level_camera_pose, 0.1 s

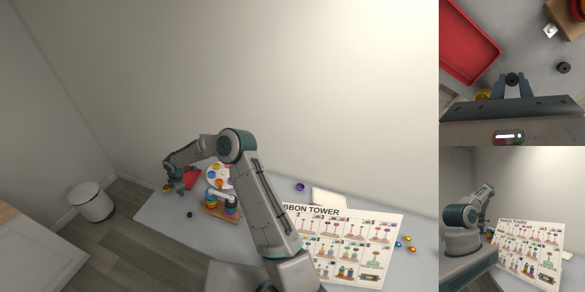R -201 732 489, 0 100 0, 46 0 -89, 25. Base. Camera 780, 0 65 76, 100 0 0
R450683372500600500546500411025 B500500500

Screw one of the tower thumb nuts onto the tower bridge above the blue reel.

R458673367500600499542499409000
